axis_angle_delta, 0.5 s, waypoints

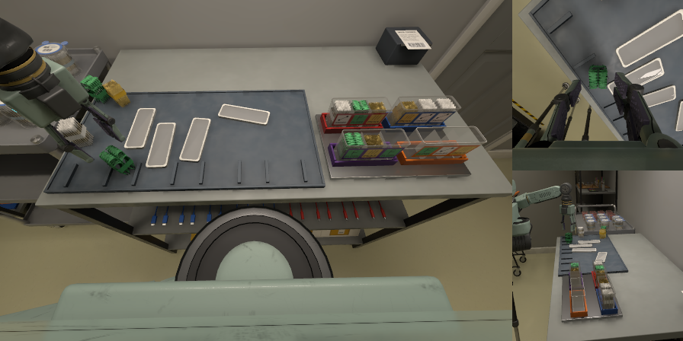R 479 311 113, 0 0 -100, 86 -51 0, 55. Base. Head -1 60. Camera 223 -1 433, 50 -1 -87, -2 -100 0

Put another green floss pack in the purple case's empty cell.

position: 0.0 -0.2 -2.6; rotation: 0.90 -0.23 -0.36 0.1
base: 0.0 0.0 0.0
